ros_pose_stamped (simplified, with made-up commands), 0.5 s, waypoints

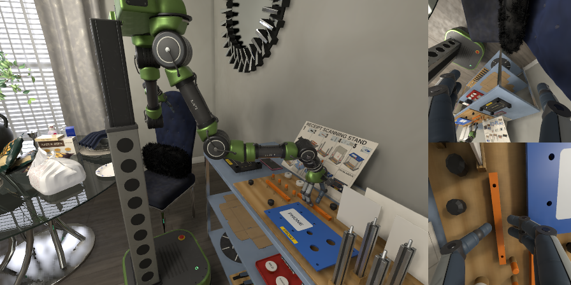R 547 -526 41, -9 -12 -99, -99 15 7, 26, tips 0 -22 145, 12 21 147, -12 21 147. L 242 561 253, 16 -29 -94, 88 48 0, 126, tips 0 75 145, 12 -74 147, -12 -74 147. Base. Camera -163 -995 582, 43 83 -34, 89 -46 -2
right_pose: {position: {x: 0.5470, y: -0.5259, z: 0.0409}, orientation: {x: 0.651, y: -0.755, z: 0.019, w: 0.074}}
right_gripper: {position: 0.0263}
right_thumb: {thumb_x: 0.0000, thumb_y: -0.0222, thumb_z: 0.1452}
right_index: {index_x: 0.0115, index_y: 0.0211, index_z: 0.1468}
right_middle: {middle_x: -0.0115, middle_y: 0.0211, middle_z: 0.1468}
left_pose: {position: {x: 0.2416, y: 0.5611, z: 0.2534}, orientation: {x: 0.501, y: 0.849, z: -0.086, w: 0.145}}
left_gripper: {position: 0.1261}
left_thumb: {thumb_x: 0.0000, thumb_y: 0.0752, thumb_z: 0.1454}
left_index: {index_x: 0.0115, index_y: -0.0741, index_z: 0.1465}
left_middle: {middle_x: -0.0115, middle_y: -0.0741, middle_z: 0.1465}
base: {forward: 0.0000, left: 0.0000, turn_left: 0.000}

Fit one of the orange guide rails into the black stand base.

right_pose: {position: {x: 0.5467, y: -0.5259, z: 0.0289}, orientation: {x: 0.651, y: -0.755, z: 0.019, w: 0.074}}
right_gripper: {position: 0.0268}
right_thumb: {thumb_x: 0.0000, thumb_y: -0.0225, thumb_z: 0.1452}
right_index: {index_x: 0.0115, index_y: 0.0215, index_z: 0.1469}
right_middle: {middle_x: -0.0115, middle_y: 0.0215, middle_z: 0.1469}
left_pose: {position: {x: 0.2417, y: 0.5611, z: 0.2534}, orientation: {x: 0.501, y: 0.849, z: -0.085, w: 0.145}}
base: {forward: 0.0000, left: 0.0001, turn_left: 0.000}
